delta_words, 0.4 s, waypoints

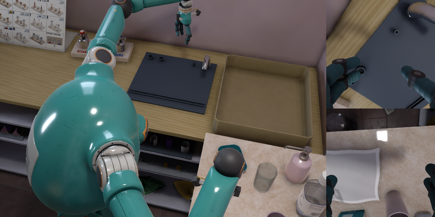R 165 934 482, 0 100 1, 24 0 97, 126, tips 0 -75 146, 12 74 147, -12 74 147. L 111 1016 1437, 0 100 -1, 39 -1 -92, 60, tips 0 39 145, 12 -38 146, -12 -38 147. Base. Camera 1187, 1 73 68, 100 -1 0

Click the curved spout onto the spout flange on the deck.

R right 0t500500500i500500500m500500500 L right 115 up 1 near 33 tipaway 4 ccw 14 tipright 3 open 1t500500500i500500500m500500500 B500500500
